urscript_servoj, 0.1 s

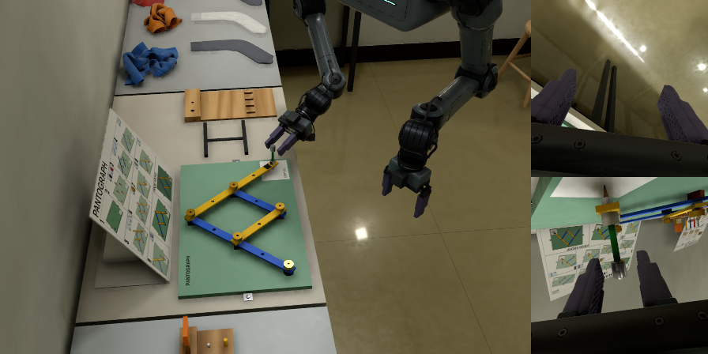R joints -22 26 -59 93 55 5 21, 293 -129 100, 95 11 -30, -12 99 0, 40. L joints -31 -3 9 130 14 -99 -23, 242 308 168, 0 0 -100, 0 100 0, 94. Torso joints 576. Base. Camera 1195 891 1220, -48 -56 -67, -76 65 0
servoj([-0.3908, 0.4534, -1.0291, 1.6277, 0.9602, 0.0943, 0.3637]) # right
rq_move(145) # right
servoj([-0.5471, -0.0547, 0.1583, 2.2690, 0.2365, -1.7249, -0.3972]) # left
rq_move(0) # left
set_torso([0.576])
set_base([0.000, 0.000, 0.0000])

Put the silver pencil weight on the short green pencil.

servoj([-0.4107, 0.4629, -1.0336, 1.6445, 0.9719, 0.1032, 0.3575]) # right
servoj([-0.5495, -0.0552, 0.1578, 2.2697, 0.2365, -1.7237, -0.3971]) # left
